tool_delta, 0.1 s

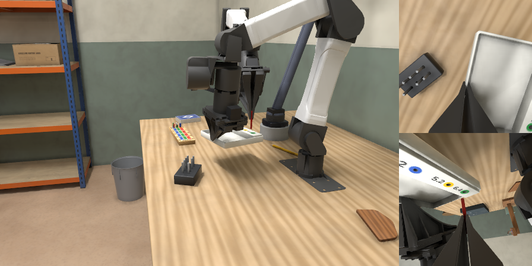R 134 200 798, -1 67 -75, 100 -1 -2, 3. L 33 250 775, -6 99 15, 90 -1 44, 2. Camera 342, 0 30 95, 100 1 0

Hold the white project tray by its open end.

R501500501500500500497 L500500500500500500498
